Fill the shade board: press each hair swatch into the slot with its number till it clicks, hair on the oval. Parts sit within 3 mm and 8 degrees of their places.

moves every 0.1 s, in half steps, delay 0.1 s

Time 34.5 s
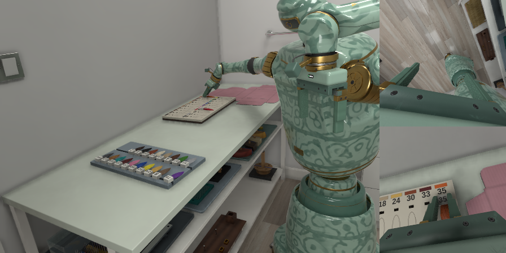C519 R515614719451581532552498585022e582560641 L570562410503600500474501597110e637500390

hold
R500494497499500499510
R501494499499500499507
hold
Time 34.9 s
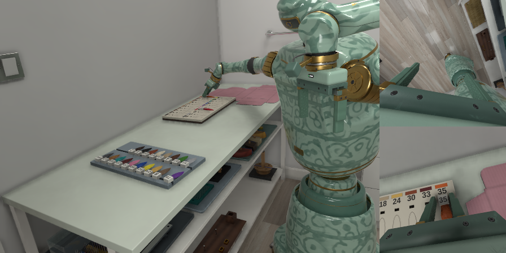C519 R515613719451581532552498586029e581560641 L570562410503600500474501597110e637500390

hold
R500498500
R500484500
R499470496500498500500
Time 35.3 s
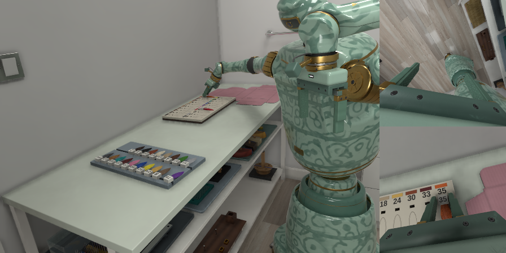C519 R515612719451581531552498585029e581559641 L570562410503600500474501597110e637500390

R489458474500494500500e527496502
R479452449500488500500
R464466416500482500500
R453490390500476500500
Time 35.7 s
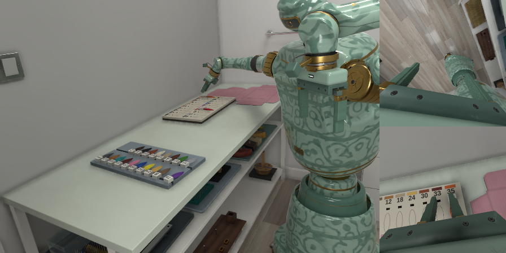C519 R510603709449581528545498589029e589558642 L570562410503600500474501597110e637499390

R447502377499472501500
R447504374499472501500e523508498
R447504374499472501500e510506499
R447502374497470500500e497504500
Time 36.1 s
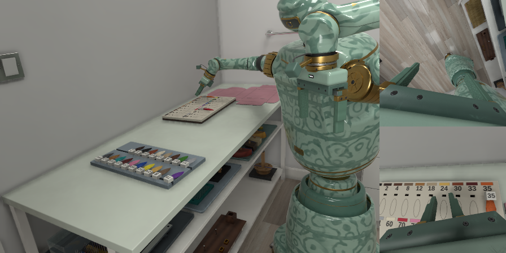C519 R499604683444581517527498596029e594559641 L570562410503600500474501597110e637500390

R447502374499470499500e487500501
R445504376499472499500e479498501
R445502376499472501500e469496502
R448502376497470500500e463494502
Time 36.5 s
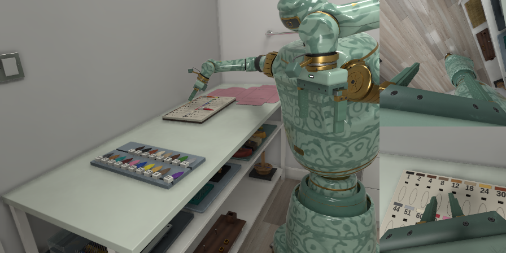C519 R487604657442581505507498600029e590558642 L570562410503600500474501597110e637500390

R447500374499470499500e455488502
R448500376500472500500e446488496
R448500376500472500500e442486497
R449500377499472501500e435484493
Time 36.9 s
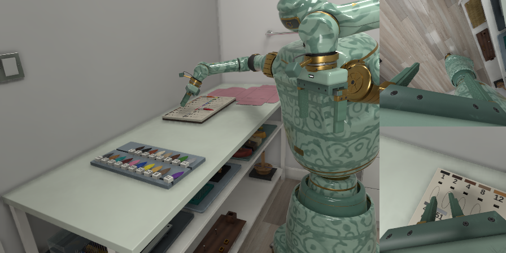C519 R476605630442581493486498599029e579556642 L570562410503600500474501597110e637500390

R449500377497472500500
R448498378500472500500
R448500378500472500500
R451500378500472500500
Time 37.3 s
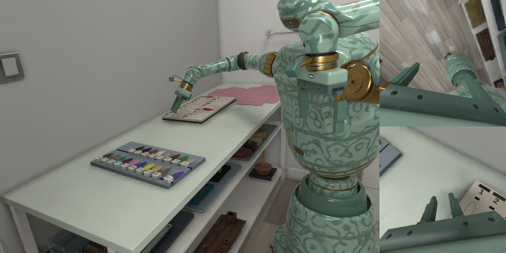C519 R465605604445582481466499594029e562551638 L570562410503600500474501597110e637500390

R451498378499472501500
R451498378499472501500
R448500378500472500500e409480445
R448500378500472500500e408482435
